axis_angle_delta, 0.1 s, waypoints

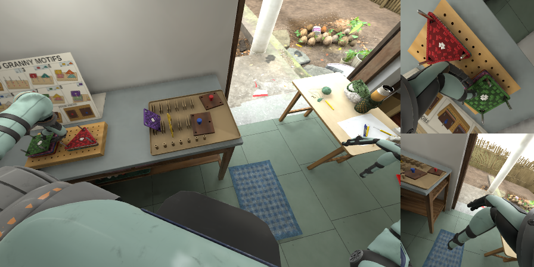R 421 -337 175, -15 40 -91, 94 34 0, 81, tips 13 -10 103, 18 89 104, 3 90 105. L 180 731 83, -46 70 -54, -38 39 84, 16, tips 13 -24 105, 17 -52 106, 3 -53 106. Base. Head 20 54. Camera 101 26 618, 48 20 -85, 34 -94 -3

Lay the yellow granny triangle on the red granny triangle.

right position: 0.0 0.0 0.0; rotation: 0.99 -0.08 0.07 0.1; thumb: 0.0 0.0 0.0; index: 0.0 0.0 0.0
left position: 0.5 -1.4 1.5; rotation: 0.84 0.55 0.01 2.3; gripper: 1.6; thumb: 0.0 0.0 0.0; index: 0.0 -0.2 0.0; middle: 0.0 -0.1 0.0
base: 0.0 0.0 0.0
head: -0.6 -0.1
